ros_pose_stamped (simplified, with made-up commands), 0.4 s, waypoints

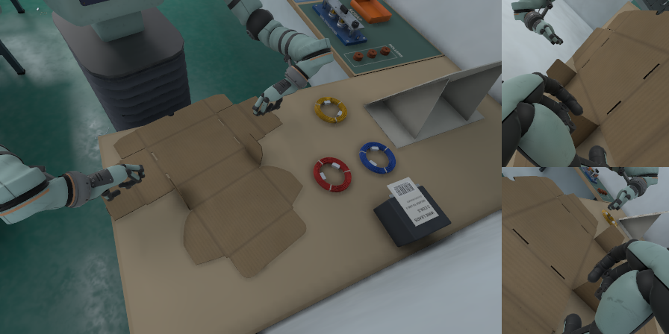R 522 -218 73, 0 21 -98, 0 98 21, 26, tips 13 13 91, 13 66 91, 5 37 63. L 521 184 75, 0 -21 -98, 0 98 -21, 25, tips 13 -13 90, 13 -66 92, 5 -36 63. Base. Camera 855 -199 628, -34 38 -86, 61 79 10
right_pose: {position: {x: 0.5223, y: -0.2182, z: 0.0732}, orientation: {x: 0.002, y: 0.994, z: 0.106, w: 0.002}}
right_gripper: {position: 0.0259}
right_thumb: {thumb_x: 0.0132, thumb_y: 0.0128, thumb_z: 0.0906}
right_index: {index_x: 0.0133, index_y: 0.0656, index_z: 0.0914}
right_middle: {middle_x: 0.0049, middle_y: 0.0370, middle_z: 0.0628}
left_pose: {position: {x: 0.5213, y: 0.1835, z: 0.0748}, orientation: {x: -0.001, y: 0.994, z: -0.106, w: 0.002}}
left_gripper: {position: 0.0250}
left_thumb: {thumb_x: 0.0134, thumb_y: -0.0135, thumb_z: 0.0902}
left_index: {index_x: 0.0131, index_y: -0.0657, index_z: 0.0915}
left_middle: {middle_x: 0.0053, middle_y: -0.0363, middle_z: 0.0628}
base: {forward: 0.0000, left: 0.0000, turn_left: 0.000}

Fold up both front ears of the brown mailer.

right_pose: {position: {x: 0.4791, y: -0.2690, z: 0.0290}, orientation: {x: 0.001, y: 0.994, z: 0.107, w: -0.001}}
right_gripper: {position: 0.0258}
right_thumb: {thumb_x: 0.0132, thumb_y: 0.0131, thumb_z: 0.0907}
right_index: {index_x: 0.0130, index_y: 0.0657, index_z: 0.0911}
right_middle: {middle_x: 0.0054, middle_y: 0.0369, middle_z: 0.0628}
left_pose: {position: {x: 0.4779, y: 0.2344, z: 0.0297}, orientation: {x: 0.000, y: 0.994, z: -0.107, w: -0.001}}
left_thumb: {thumb_x: 0.0130, thumb_y: -0.0140, thumb_z: 0.0904}
left_index: {index_x: 0.0130, index_y: -0.0663, index_z: 0.0913}
left_middle: {middle_x: 0.0052, middle_y: -0.0363, middle_z: 0.0627}
